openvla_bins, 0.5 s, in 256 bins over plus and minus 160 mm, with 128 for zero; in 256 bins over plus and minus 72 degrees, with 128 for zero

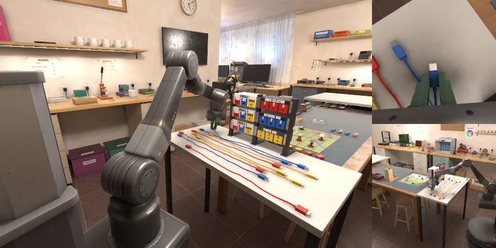R 174 19 1123, -5 75 66, 99 -5 14, 14. Base. Camera 399, 0 -95 -30

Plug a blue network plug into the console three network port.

150 123 60 129 176 144 1 128 128 128
